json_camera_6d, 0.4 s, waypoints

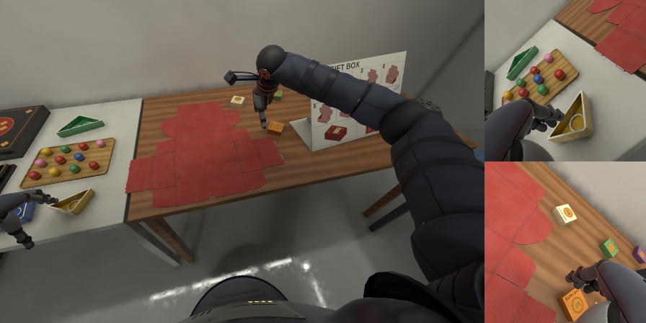R 64 -156 653, 11 73 67, -11 -66 74, 96, tips 15 -12 123, 21 106 124, 4 106 125, -13 107 122, -28 104 102. L -520 153 488, 0 62 78, 15 77 -61, 96, tips 15 12 123, 21 -106 124, 4 -106 125, -13 -107 122, -28 -104 102. Base. Head -9 52. Camera 1347, 0 -62 -78
{"right": {"position": [0.064, -0.156, 0.653], "rotation": [-0.988, 0.151, -0.008, -0.107, -0.662, 0.742], "gripper": 0.096, "thumb": [0.015, -0.012, 0.123], "index": [0.021, 0.106, 0.124], "middle": [0.004, 0.106, 0.125], "ring": [-0.013, 0.107, 0.122], "little": [-0.028, 0.104, 0.102]}, "left": {"position": [-0.520, 0.153, 0.488], "rotation": [0.988, -0.120, 0.093, 0.152, 0.774, -0.615], "gripper": 0.096, "thumb": [0.015, 0.012, 0.123], "index": [0.021, -0.106, 0.124], "middle": [0.004, -0.106, 0.125], "ring": [-0.013, -0.107, 0.122], "little": [-0.028, -0.104, 0.102]}, "base": [0.000, 0.000, 0.000], "head": [-0.150, 0.901]}

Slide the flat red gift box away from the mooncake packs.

{"right": {"position": [0.064, -0.109, 0.711], "rotation": [-0.989, 0.145, -0.002, -0.099, -0.662, 0.743], "gripper": 0.096, "thumb": [0.015, -0.012, 0.123], "index": [0.021, 0.106, 0.124], "middle": [0.004, 0.106, 0.125], "ring": [-0.013, 0.107, 0.122], "little": [-0.028, 0.104, 0.102]}, "left": {"position": [-0.452, 0.073, 0.544], "rotation": [0.972, -0.160, 0.172, 0.235, 0.708, -0.667], "gripper": 0.096, "thumb": [0.015, 0.012, 0.123], "index": [0.021, -0.106, 0.124], "middle": [0.004, -0.106, 0.125], "ring": [-0.013, -0.107, 0.122], "little": [-0.028, -0.104, 0.102]}, "base": [0.000, 0.000, 0.000], "head": [-0.147, 0.901]}
